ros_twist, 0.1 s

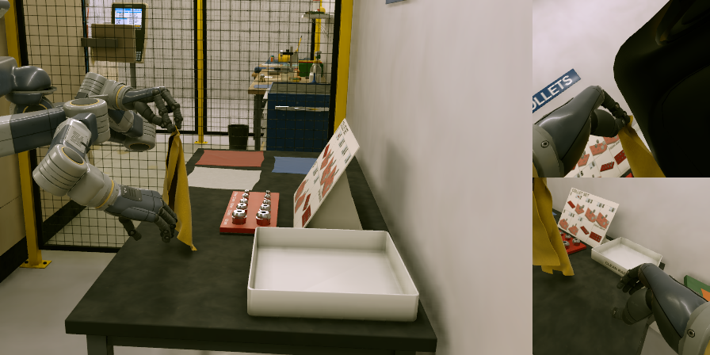R 491 -178 147, 5 44 -90, 94 28 19, 36, tips 15 21 124, 21 72 125, 4 72 125, -12 73 122, -28 75 109. L 490 40 318, 67 -24 -71, -67 23 -71, 0, tips 13 -46 122, 22 -43 123, 6 -54 126, -10 -43 56, -22 -42 51. Base. Camera 771 -1197 554, -5 96 -27, 100 6 2

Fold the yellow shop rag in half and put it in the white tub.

right_twist: {linear: {x: 0.001, y: 0.097, z: 0.006}, angular: {x: 0.42, y: 0.34, z: -0.04}}
right_gripper: {position: 0.036}
right_thumb: {thumb_x: 0.000, thumb_y: 0.000, thumb_z: 0.000}
right_index: {index_x: 0.000, index_y: 0.000, index_z: 0.000}
right_middle: {middle_x: 0.000, middle_y: 0.000, middle_z: 0.000}
right_ring: {ring_x: 0.000, ring_y: 0.000, ring_z: 0.000}
right_little: {little_x: 0.000, little_y: 0.000, little_z: 0.000}
left_twist: {linear: {x: 0.000, y: 0.000, z: 0.000}, angular: {x: 0.00, y: 0.00, z: 0.00}}
left_gripper: {position: 0.000}
left_thumb: {thumb_x: 0.000, thumb_y: 0.000, thumb_z: 0.000}
left_index: {index_x: 0.000, index_y: 0.000, index_z: 0.000}
left_middle: {middle_x: 0.000, middle_y: 0.000, middle_z: 0.000}
left_ring: {ring_x: 0.000, ring_y: 0.000, ring_z: 0.000}
left_little: {little_x: 0.000, little_y: 0.000, little_z: 0.000}
cmd_vel: {linear: {x: 0.000, y: 0.000}, angular: {z: 0.00}}
